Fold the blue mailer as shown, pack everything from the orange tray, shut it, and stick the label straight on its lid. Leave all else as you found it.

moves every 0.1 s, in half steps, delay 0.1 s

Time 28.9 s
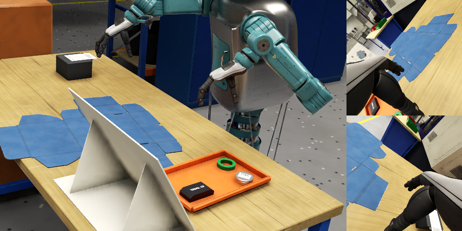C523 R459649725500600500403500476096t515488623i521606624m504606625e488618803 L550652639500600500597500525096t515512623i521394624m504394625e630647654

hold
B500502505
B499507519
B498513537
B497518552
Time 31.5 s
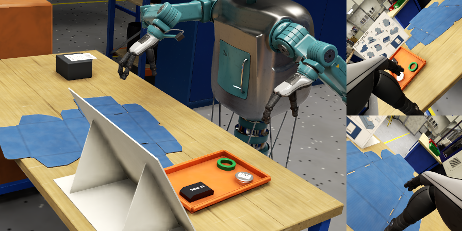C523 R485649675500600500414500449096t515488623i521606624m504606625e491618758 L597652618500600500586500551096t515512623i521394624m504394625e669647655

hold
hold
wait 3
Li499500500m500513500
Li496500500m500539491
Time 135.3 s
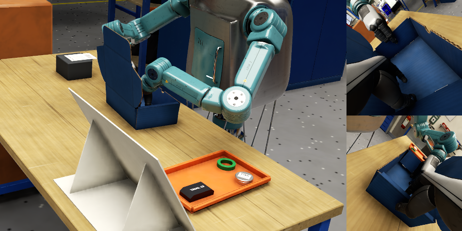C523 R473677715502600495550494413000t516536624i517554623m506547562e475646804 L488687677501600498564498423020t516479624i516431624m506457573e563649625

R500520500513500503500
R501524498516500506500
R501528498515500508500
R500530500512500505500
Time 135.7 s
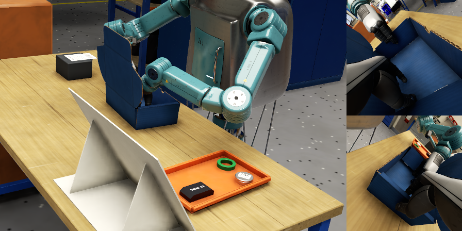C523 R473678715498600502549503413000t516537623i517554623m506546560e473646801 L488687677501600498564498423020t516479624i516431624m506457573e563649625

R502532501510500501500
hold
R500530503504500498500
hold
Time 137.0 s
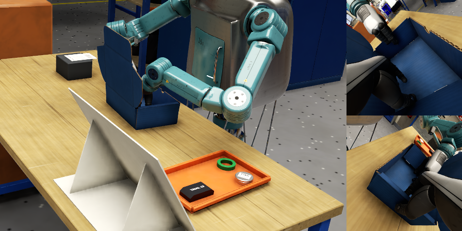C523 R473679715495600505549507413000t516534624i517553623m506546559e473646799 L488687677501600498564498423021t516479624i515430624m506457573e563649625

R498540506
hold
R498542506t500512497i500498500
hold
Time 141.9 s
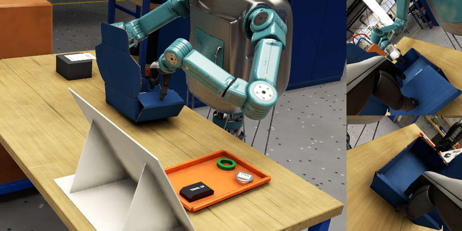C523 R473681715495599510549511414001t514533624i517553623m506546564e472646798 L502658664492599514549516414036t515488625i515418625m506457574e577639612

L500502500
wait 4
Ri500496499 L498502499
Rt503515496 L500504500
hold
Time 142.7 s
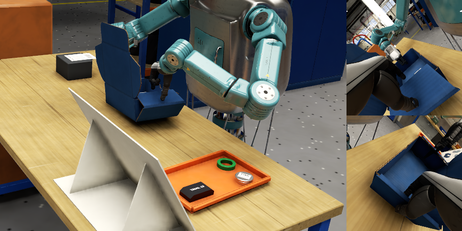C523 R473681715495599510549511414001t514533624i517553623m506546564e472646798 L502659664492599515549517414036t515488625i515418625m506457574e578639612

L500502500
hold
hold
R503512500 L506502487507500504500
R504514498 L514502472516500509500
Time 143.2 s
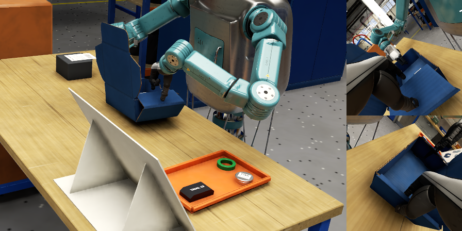C523 R473681715495599510549511414001t514533624i517553623m506546564e472646798 L503659663491598516549519415036t515488625i515418625m506457574e580639612

R505514497 L528504453529500515500
R505516497 L534508440537500519500
R505516497 L532518440538498523500
Rt502515495 L525528453537498522500
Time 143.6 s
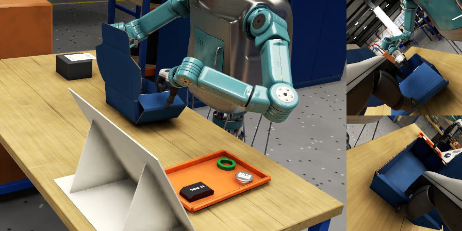C523 R473681715494599510549511414002t514532625i517552623m506546564e472646797 L508660655481591535546540421036t515488625i515418625m506457574e592639612

R504516498498500496500 L514544472534500519500
L505554488528500517500
L501548498521500513500
Ri500498499 L500534500513500509500
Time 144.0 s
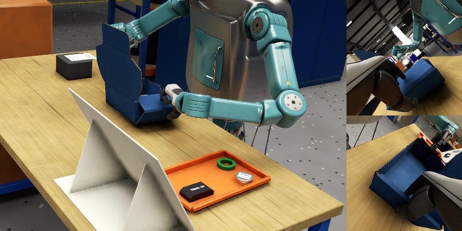C523 R473681714495599510549511414002t514531624i517551623m506546563e472646797 L510668650469578555539563433036t515488625i515418625m506457574e601646618

L500518500
hold
hold
R503510500495500496500t502513497m500499500
R503504500494500495500t500504499i500499500m500499500
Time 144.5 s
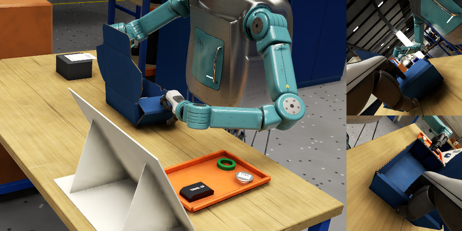C523 R473681714495599510549511414003t514531624i517551623m506546563e472646797 L511671651466574558537567436036t515488625i515418625m506457574e601650621

R503496500491500492500t500499500i500501500m500499500
R500486500488498492500t500499500i500501500m500500499
R500480500487500494500t501500500i500502500m500500499
R499478502490500494500t500500499i499503500
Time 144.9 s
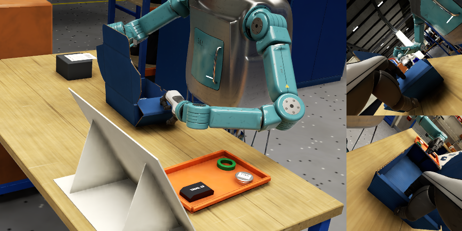C523 R474679714498600504550504414008t514526625i517552623m506547564e473647798 L510671651467574558537567436036t515488625i515418625m506457574e601650621

R500482500494500495500t500498499i499508501m500499501
R498482499t500493499i499516502m500499503
R500474500t500492499i499517502m500496507
R500464500t500495500i499513502m500499505
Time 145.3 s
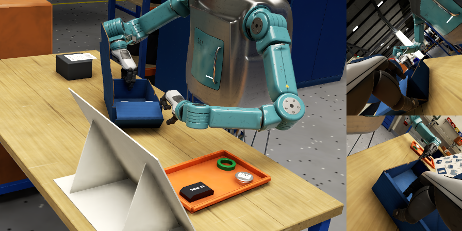C523 R474675714501600500550500413019t514521624i516564624m506546566e473646800 L510671651467574558537567436036t515488625i515418625m506457574e601650621

R500450500t501500500m500498505
R501442493500502500500i500503500m500500505
R507464461502512501500
R516496427504520501500t500501500i500501500
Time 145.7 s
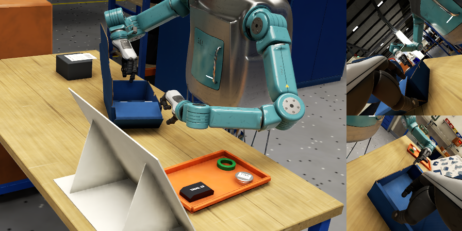C523 R474665713501600500549500413024t515519624i515573625m506543573e470642798 L510671651467574558537567436036t515488625i515418625m506457574e601650621

R520524416504524501500
R518540428503520503500
R512564460502512501500
R505582486
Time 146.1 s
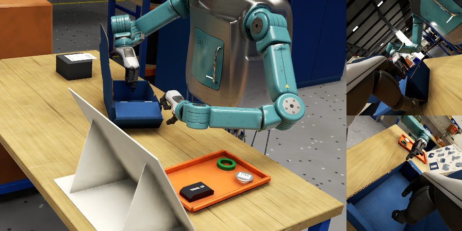C523 R477670697500600503535503407025t515519624i515574625m506544574e469645785 L510671651467574558537567436036t515488625i515418625m506457574e601650621

R501578498
R502560501
R502544501
R500532500
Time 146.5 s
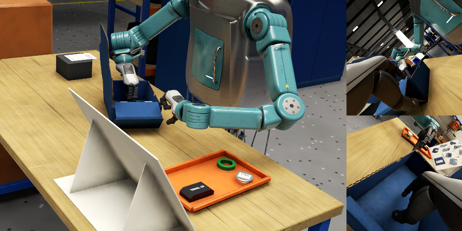C523 R478686697500600504535503406025t515519624i515574625m506544574e475651786 L510671651467574558537567436036t515488625i515418625m506457574e601650621

R500522500
R499520502
hold
R498520506i499504501
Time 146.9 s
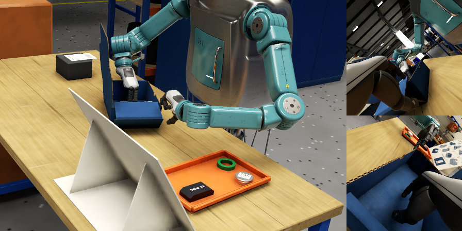C523 R478687696500600501535501406023t515519624i516571625m506544574e475652786 L511671651466574558537567436036t515488625i515418625m506457574e601650621

hold
Ri499505501
Ri499505501
Ri499506501 L498500493
L498498485
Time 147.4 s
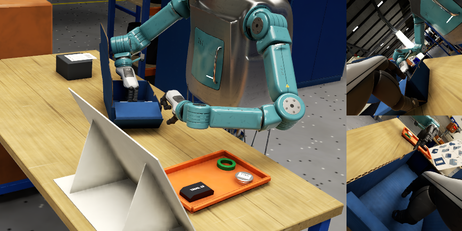C523 R478687696501600501535501406023t515520624i515572625m506544574e475652786 L511671651467574558537567436036t515488625i515418625m506457574e601650621

Ri499507502 L487498475501504498500
L473500471503510500500
L454502473503516500500
Ri499508501 L438502480502522501500
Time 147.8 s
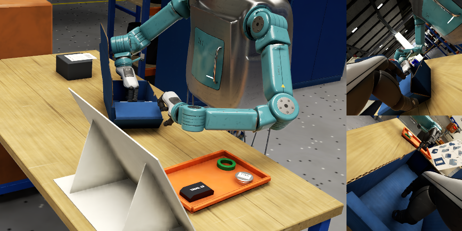C523 R478686696501600501535501406023t515520624i515572625m506544574e475652786 L507671646469574560534568435036t515488625i515418625m506457574e596650620

L427502484502526501500
Ri498509501 L423502485503528500500
L435500496503524500500
Ri498509501 L454498513500516500500
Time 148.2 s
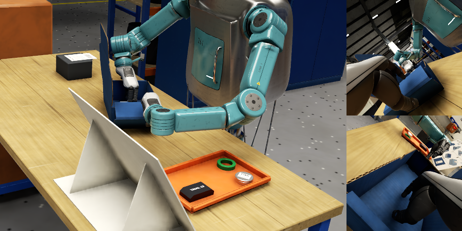C523 R478686696501600501535500406023t515520624i515572625m506544574e475652787 L493671643480572567521570431036t515488625i515418625m506457574e571649621

L471498527
Ri498510500 L481498537
L486498541500500500500
Ri499511501 L489496543e505510507
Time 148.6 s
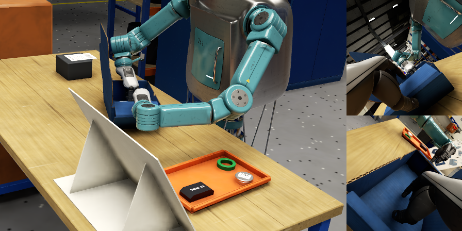C523 R478687696501600501535501406023t515520624i515573625m506544574e475652787 L488670649484572567517569430036t515489625i515418625m506457574e561647624

L490498539t500499500e506508505
L492500530
Ri498511501 L494500519
L495502509
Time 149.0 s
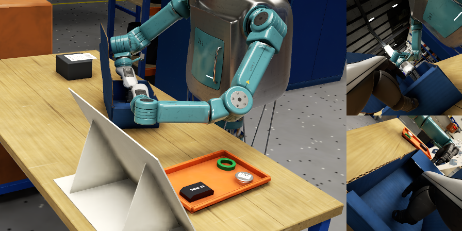C523 R478687696501600501535501406024t515520624i515573625m506544574e475652787 L486669657484572567517569430036t515488624i515418625m506457574e561649625

L496502502
Ri498512501
hold
L498502499498500499500i500503500
L499506504487500497500i500505500
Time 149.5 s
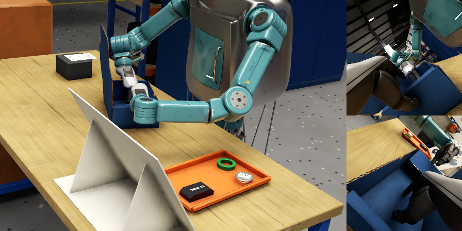C523 R478687696501600501535501406024t515520624i515573625m506544574e475652787 L486669657484572567517569430036t515488624i515418625m506457574e561649626

Ri498513501 L498512509471500493500t500501500i500505500
L498514509460500491500i500505500
L496514507454500489500t501493499i501506499m500500499
L496512507454500489500m500500498
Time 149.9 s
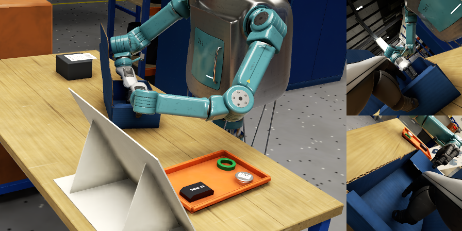C523 R478687697501600501535501406024t515520624i515573625m506544574e475652787 L486672658488586550520551417033t515489624i515425625m506457574e562646622

L496512507454500489500t500491499i500505499m500500498
L496512507454500489500t500492500i500504500m500500498
Ri498514501 L496512507454500489500t500493500i500505500
Ri499514501 L496512507454500489500t501493499i501506499m500499498
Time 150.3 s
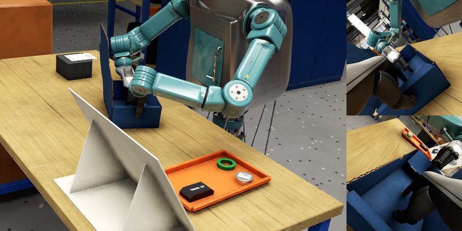C523 R478687697501600501535501406024t515520624i515573625m506544574e475652787 L486674659495597522523523405024t515482624i516429625m506457572e560643620

L496514507452500488500t501492499i501508499m500499498
L496516507452500488500t501491499i501508499m500500497
Ri498514501 L498514506457500489500t501492499m500500497
L497512503465500491500t500494500i499503500m500500497
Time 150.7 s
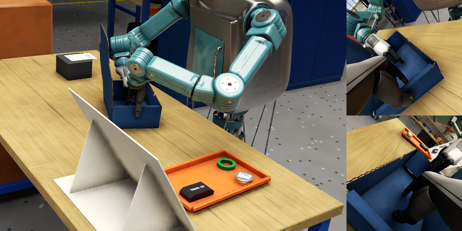C523 R478687697501600501535501406024t515520624i516574625m506544574e475652787 L486676659503599488523487404016t515476623i516435624m506456569e553638621

L499512502474500493500t500496500i499500500m500500497
Lt500498500i499498500m500499498
Lt500499500i499496501m500500501
L498504499501500498500t501500500m500500502
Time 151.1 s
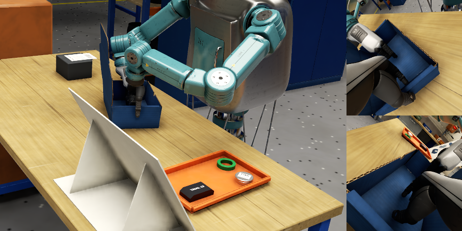C523 R478686697501600501535501406024t515520624i515574626m506544574e475652787 L486678659507595468523467408014t515476624i516437624m506456565e548636623

Lt500501500i500497501m500500503
Lm500500503
Ri498515500 L498504499t500493499i501506498m500500503
Lt501482496i502517495m500500501
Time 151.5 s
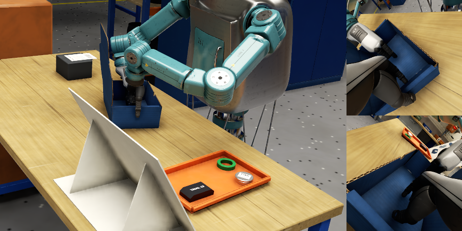C523 R478686697501600501535501406024t515520624i515574626m506544574e475652787 L486678659508595468522467408018t515477624i515433625m506456568e548636623

L500506497t502479495i503519494m500500498
L500506497t502478493i503517494m500500497
Ri497515501 L498506499t502477493m500500497
L500506497t502477493i501512496
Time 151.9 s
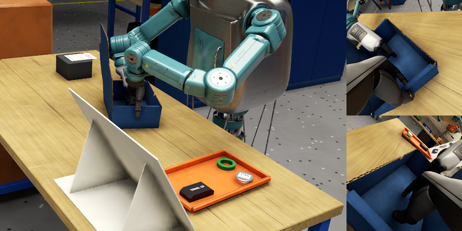C523 R478687697501600501535501406024t515520624i515574625m506544574e475652787 L486678658508595468523467408006t515471623i517445622m506456568e548636623

L500504497t502477492i501513495m500499498
L500504497503502500500t502476492i502515494
Ri498516500 L500504497509502502500t503475491i503517493
L500502497516500503500t503475490i503517492m500500499
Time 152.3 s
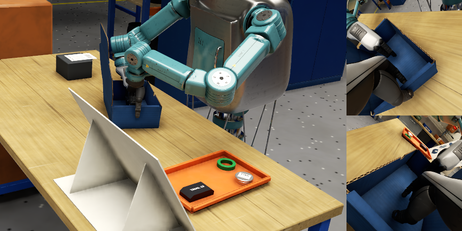C523 R478686697501600501535501406024t515520624i515574626m506544574e475652787 L486678657508595469522468408001t515467623i517447622m506455565e548635622

L500502497520500504500t503474489i503519491e519502487
L501500496523500504500t503473489i503520490m500500499
L501500496524500505500t503473489i502522489
L501500496524500505500m500500499
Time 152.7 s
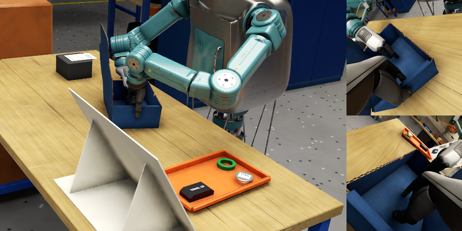C523 R478686697501600501535501406024t515520624i515574625m506544574e475652787 L486678657505598480523480405000t516465622i518446623m506455564e552636620

Ri498516500 L500502494524502505500t504474489i504523488
L500502494523502504500
L500502494520500504500
L500502494517500505500
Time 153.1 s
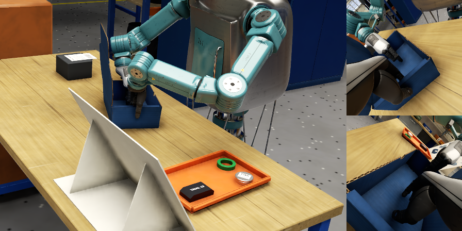C523 R478687697501600501535501406024t515520624i515574625m506544574e475652787 L486677656501600496523496403000t515464622i516446624m507455563e556638619

L500502494516500503500
L498502496514500502500
hold
L498502499
